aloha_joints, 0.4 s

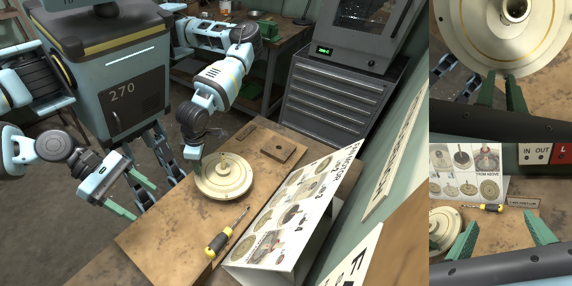R joints 125 73 -118 136 -141 43 64, 478 -244 230, 75 32 -58, 40 -92 1, 73. L joints 112 9 -110 98 -86 70 121, 411 -12 98, 0 0 -100, 57 -82 0, 18. Torso joints 485. Base. Camera 807 -335 694, -50 51 -69, 73 69 -2
[1.957, 0.158, -1.921, 1.702, -1.494, 1.227, 2.113, 0.16, 2.183, 1.269, -2.057, 2.368, -2.456, 0.752, 1.111, 0.66, 0.485, 0.000, 0.000, 0.000]

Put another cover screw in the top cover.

[2.012, 0.431, -1.944, 1.932, -1.517, 1.234, 2.063, 0.16, 2.183, 1.270, -2.057, 2.368, -2.456, 0.752, 1.110, 0.66, 0.485, 0.000, 0.000, 0.000]
